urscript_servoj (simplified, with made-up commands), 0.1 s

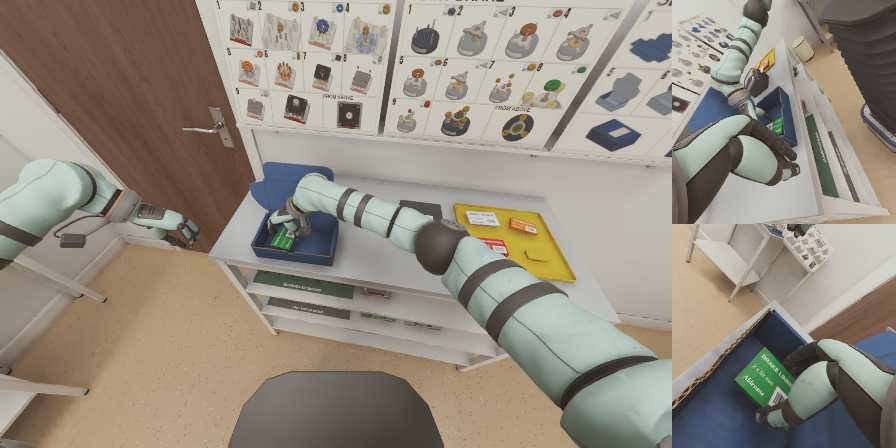R joints 73 6 -62 55 92 -61 -6, 514 148 34, -1 0 -100, 25 97 -1, 53, tips 14 6 105, 17 72 105, 3 72 105. L joints 23 77 -13 104 136 -89 -29, 410 340 137, 0 0 -100, -22 98 0, 2, tips 13 -32 104, 18 -47 106, 3 -47 105. Torso joints 285. Base. Head 0 45. Camera 118 2 550, 65 0 -76, 0 -100 0
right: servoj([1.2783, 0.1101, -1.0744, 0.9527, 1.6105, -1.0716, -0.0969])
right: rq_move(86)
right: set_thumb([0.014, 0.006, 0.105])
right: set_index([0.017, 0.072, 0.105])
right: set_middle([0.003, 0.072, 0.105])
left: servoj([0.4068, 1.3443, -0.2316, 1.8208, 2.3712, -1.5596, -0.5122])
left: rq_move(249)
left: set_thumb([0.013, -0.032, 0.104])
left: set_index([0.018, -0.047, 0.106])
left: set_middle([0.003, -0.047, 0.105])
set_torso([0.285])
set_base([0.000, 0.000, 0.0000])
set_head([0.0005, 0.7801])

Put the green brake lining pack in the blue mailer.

right: servoj([1.2568, 0.0921, -1.0770, 0.9190, 1.5927, -1.0415, -0.1336])
right: rq_move(133)
right: set_thumb([0.015, 0.019, 0.104])
right: set_index([0.018, 0.063, 0.104])
right: set_middle([0.004, 0.067, 0.104])
left: servoj([0.4059, 1.3442, -0.2311, 1.8203, 2.3716, -1.5597, -0.5130])
left: rq_move(247)
left: set_thumb([0.013, -0.032, 0.105])
set_base([0.000, 0.000, -0.0001])
